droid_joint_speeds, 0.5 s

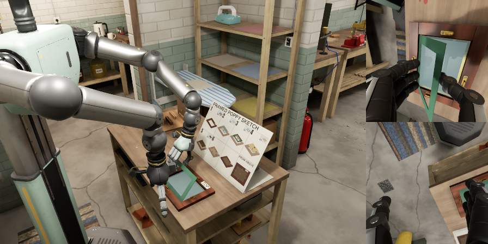R joints 97 31 -125 97 -58 3 43, 525 -196 200, -1 0 -100, -36 93 0, 126, tips 0 -75 145, 23 74 147, 0 74 147, -23 74 147. L joints 72 18 -105 59 -65 17 -6, 530 95 107, -26 -25 -93, 70 62 -36, 30, tips 0 26 145, 23 -21 146, 0 -21 147, -23 -21 147. Torso joints 904. Base. Camera 751 -869 878, -17 86 -48, 99 16 -5

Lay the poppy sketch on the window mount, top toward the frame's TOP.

[0.00, 0.00, 0.00, 0.00, 0.00, 0.00, 0.00, 0.00, 0.000, 0.000, 0.000, 0.000, 0.000, 0.000, 0.000, 0.000, 0.000, 0.000, 0.000, 0.000, -0.12, -0.18, -0.14, -0.33, 0.13, -0.08, -0.10, 0.49, 0.000, 0.024, 0.000, 0.000, -0.024, 0.000, 0.000, -0.023, 0.000, 0.000, -0.024, 0.000, 0.000, 0.000, 0.000, 0.000]
